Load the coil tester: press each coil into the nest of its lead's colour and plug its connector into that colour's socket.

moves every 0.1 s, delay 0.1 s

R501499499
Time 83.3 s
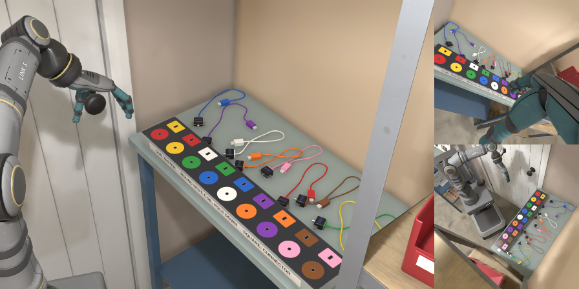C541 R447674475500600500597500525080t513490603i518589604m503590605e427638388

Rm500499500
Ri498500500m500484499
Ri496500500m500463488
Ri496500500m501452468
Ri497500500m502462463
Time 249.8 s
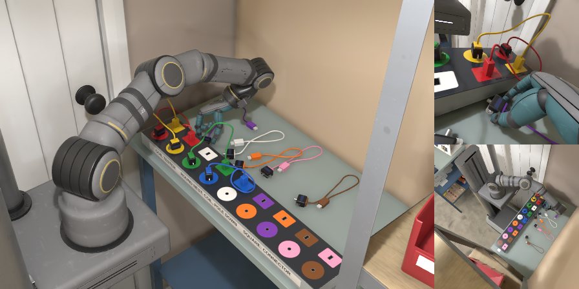C541 R497743541488591460405500530012t513522606i513556606m505536562e473674507

Rt500508497i501493498
Rt500505498i501496499m500500497
Rt500504499m500500497
hold
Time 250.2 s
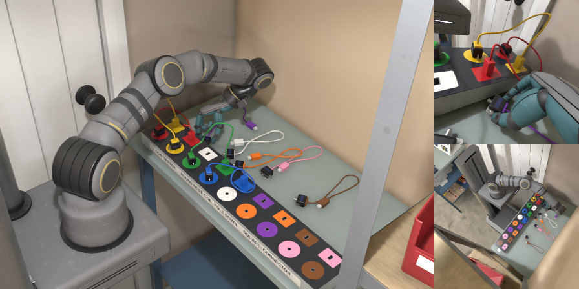C541 R497743541488591460405500530011t513522604i513556605m505537559e473674507

hold
R502487500502502500500
R504473501504504500500
R507455502508507499500
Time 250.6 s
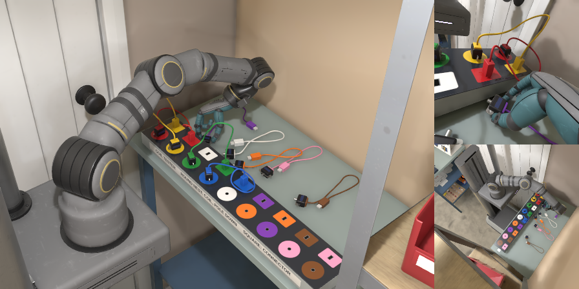C541 R497741541487591461405500531012t513522604i513556605m505537557e473674507

R509445503510508497500
R510441504512511495500
R511442504513513493500
R511446504514514492500
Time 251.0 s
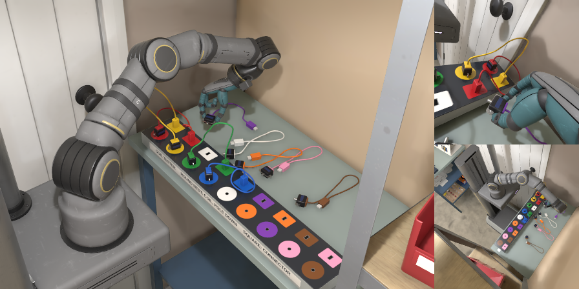C541 R500724543488596473409500540012t513522604i513556605m505537557e471662504

R511450504514515491500t501506499i500495499
R510453504514516491500t501507499i500494499m500501499
R510455503514517491500t501508498i500493498m500500498
R509457502514517491500t501507499
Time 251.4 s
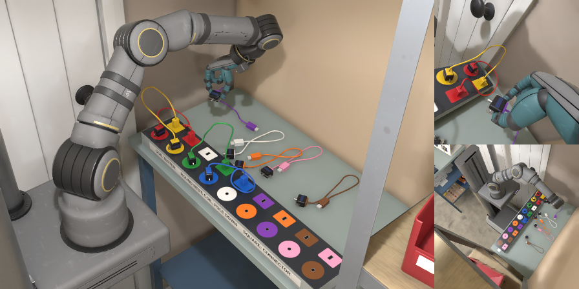C541 R504708545495599490417501556011t513522604i513556605m505537556e466648497

R509458502514517492500t501504499i501495499m500500499
R509459502514517492500
R509460502513518492500i501496499m500500501
R509460501514518492500
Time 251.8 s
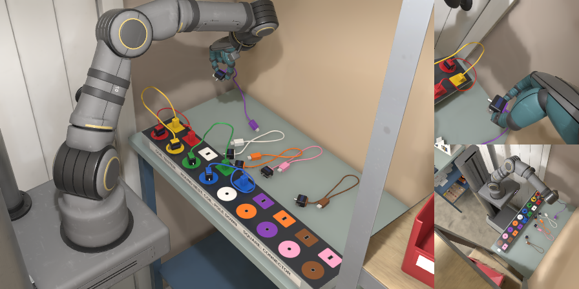C541 R507694547504600507430498571012t513522604i513556605m505537555e460637489

R509460500514518492500
R510460498514518493500
R511461497514518493500
R514462493514518494500
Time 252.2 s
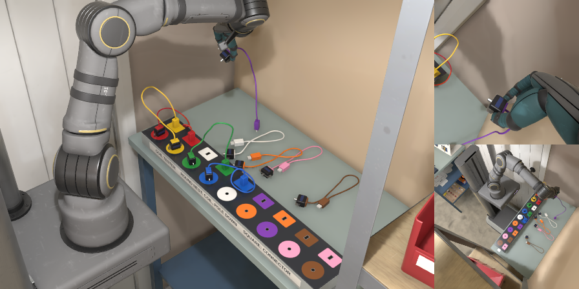C541 R510681547516597520446491583012t514522604i513556605m505537556e454629479

R516464490514518494500
R521468484512519495500
R525474480511520496500
R529481476509522497500
